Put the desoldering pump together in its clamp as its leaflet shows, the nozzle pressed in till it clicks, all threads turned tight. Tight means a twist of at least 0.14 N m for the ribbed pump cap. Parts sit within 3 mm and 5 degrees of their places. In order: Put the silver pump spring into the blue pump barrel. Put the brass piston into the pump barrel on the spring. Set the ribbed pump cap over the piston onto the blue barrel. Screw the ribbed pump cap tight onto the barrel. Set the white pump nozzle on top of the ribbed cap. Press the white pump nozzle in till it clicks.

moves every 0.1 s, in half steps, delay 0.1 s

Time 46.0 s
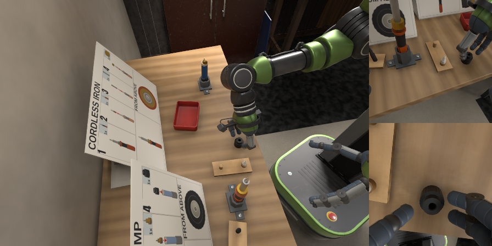C557 R534662335501600501462500592035t500474645i512526646m488526646e609595374 L569630294421557522527500596126t500575645i512426647m488426647e692596288

Rt500496501m500503501
hold
hold
hold
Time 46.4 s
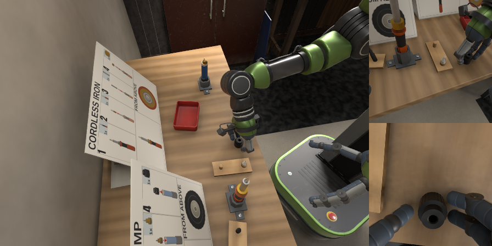C557 R534667335501600500462500592037t500472645i512526646m488526647e608594374 L569630294421557522527500596126t500575645i512426647m488426647e692596288

Rt500504500i500496500m500495500
Rt500505500
Rt500505500i500496500m500494500
Rt500505500i500496500m500494500
Rt500505500i500496500m500494500
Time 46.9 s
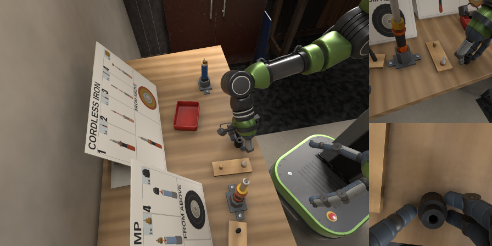C557 R534667335501600500462500592029t500476645i512523646m488522647e608594374 L569630294421557522527500596126t500575645i512426647m488426647e692596288

Rt500501500i500496500m500499500
Rt500501499i500500501m500498499
Rt500506498i500497499m500494498
Rt500511496i500494498m500491497
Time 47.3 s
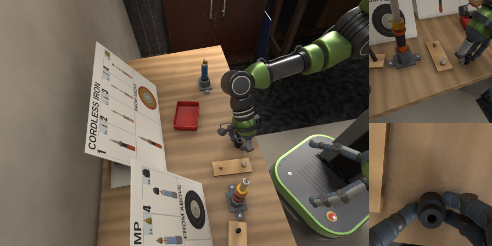C557 R534667335501600500462500592026t500478646i512521647m488520647e608594374 L569630294421557522527500596126t500575645i512426647m488426647e692596288

Rt500512496i500492497m500490497
Ri500492497
Rm500490497
hold
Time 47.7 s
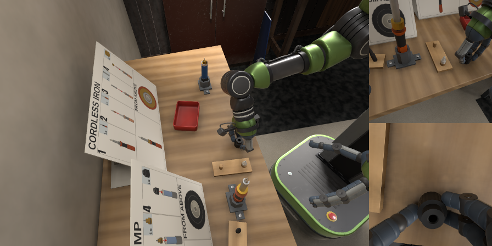C557 R534667335501600500462500592022t500480645i512520646m488519647e608594374 L569630294421557522527500596126t500575645i512426647m488426647e692596288

hold
R500496500 L502496500
R500486500e500486500 L502486500e498486500
R500470500e500470500 L502470500e498470500
R502452500e500454500 L502452500e498454500
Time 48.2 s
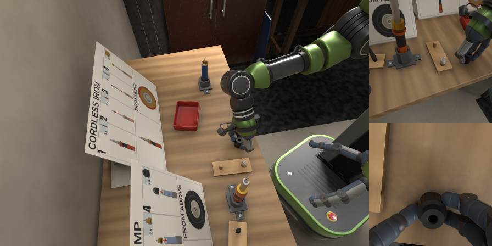C557 R534666335501600500462500592022t500480645i512520646m488519647e608594374 L569630294421557522527500596126t500575645i512426647m488426647e692596288

R502436500e502446500 L502436500e498446500
R502430502e502444502 L502430500e498444500
R502432500e502444500 L502434500e498444500
R502440500e500444500 L502440500e498444500
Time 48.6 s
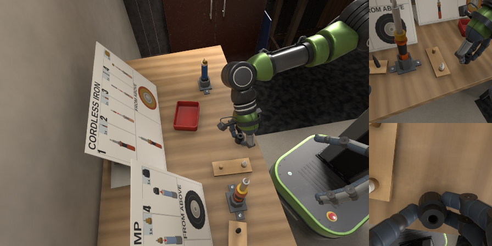C557 R534657334500600500462500592022t500480645i512520646m488519647e609587374 L569621294421557522527500596126t500575645i512426647m488426647e692588288

R502444500e500444500 L502444502e498444500
R502446500e500444500 L502446502e500444500
R502444500e500444500 L502444502e500444500
R502442502e500444500 L502444500e500444500
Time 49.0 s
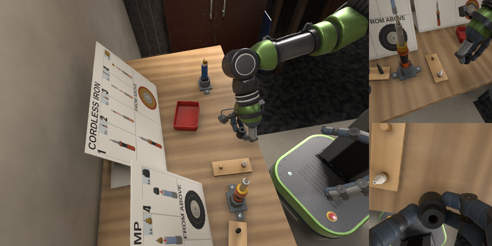C557 R534648334500600500462500592022t500480645i512520646m488519647e609578374 L569611294421557522527500596126t500575645i512426647m488426647e692580288

R502442502e500444500 L502444500e498444500
R502446502e498444500 L502448500e498444500
R502458500e496444499 L502458500e498444500
R502474500e496460499 L502472500e498460500
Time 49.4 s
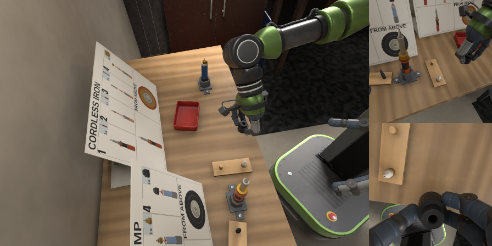C557 R534638335501600500462500592022t500480645i512520646m488519647e609567374 L569602294421557522527500596126t500575645i512426647m488426647e692569288

hold
R502494500
hold
hold
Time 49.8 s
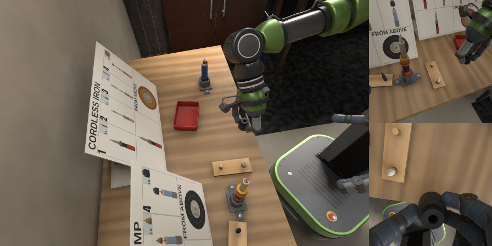C557 R534636334501600500462500592022t500480645i512520646m488519647e608564374 L569600294421557522527500596126t500575645i512426647m488426647e692566288

R497494521 L504498501
R490492544
R483490575
R476486597
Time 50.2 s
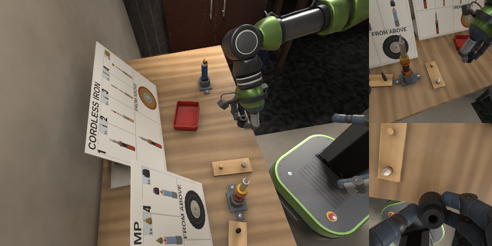C557 R533636338501600500462500592022t500480645i512520646m488519647e608564374 L570600294421557522527500596126t500575645i512426647m488426647e692566288

R472484613
R470482624
R469484628
R469484630t500511497i500491497m500489496
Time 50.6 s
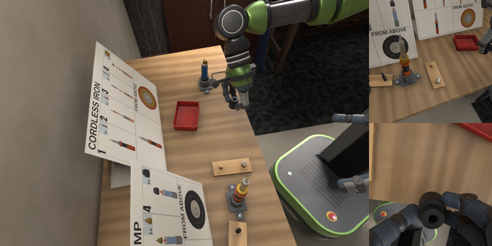C557 R528634356500600500462500592022t500480645i512520646m488519647e606564377 L570600294421557522527500596126t500575645i512426647m488426647e692566288

R469482630
R469480630
R469480632t500512496
R471480630
